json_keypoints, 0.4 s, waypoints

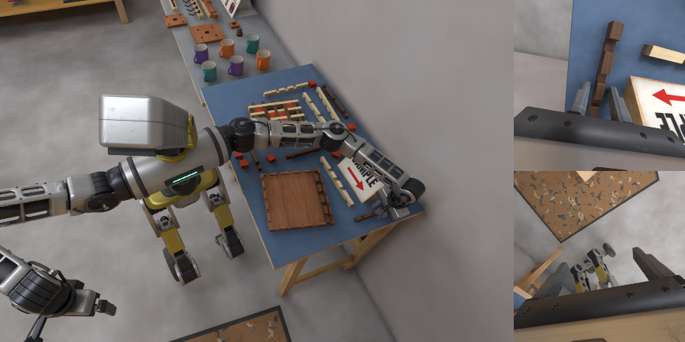R 314 -345 192, 0 0 -100, -50 -86 0, 110. L 425 585 23, -17 3 -98, -97 15 18, 32. Base. Camera 610 -71 983, -47 30 -83, 49 87 3
{"right": {"points": [314.8, -345.4, 311.7, 347.0, -288.9, 191.7, 281.7, -401.2, 191.6]}, "left": {"points": [446.0, 581.9, 140.9, 399.8, 588.8, 27.3, 450.4, 581.2, 18.2]}, "base": [0.0, 0.0, 0.000]}

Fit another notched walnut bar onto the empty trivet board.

{"right": {"points": [314.6, -345.4, 312.0, 346.5, -288.7, 192.0, 281.8, -401.5, 191.9]}, "left": {"points": [445.6, 581.7, 142.9, 415.4, 586.4, 26.5, 434.9, 583.6, 23.0]}}
